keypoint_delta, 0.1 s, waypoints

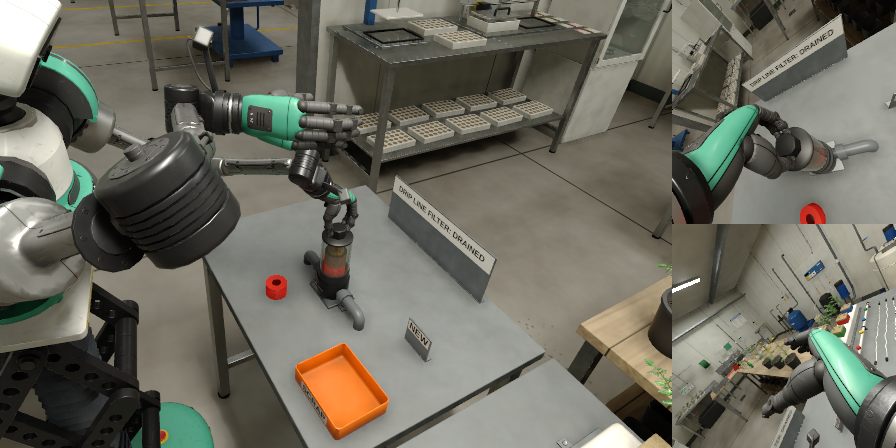R 16 313 712, 77 14 63, 64 -15 -75, 96, tips 15 -12 123, 21 106 124, 4 106 125, -13 107 122, -28 104 102. L 61 700 898, -1 100 -3, -73 -2 -69, 29, tips 13 -24 124, 24 -69 125, 6 -68 124, -10 -41 57, -21 -41 52. Base. Camera 910, 5 61 79, 100 -8 0

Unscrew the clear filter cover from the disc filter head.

R501500500500500500500501499 L501500498527500504479499502t506472491i497514496m500510497r499499499l500500499 B500500500
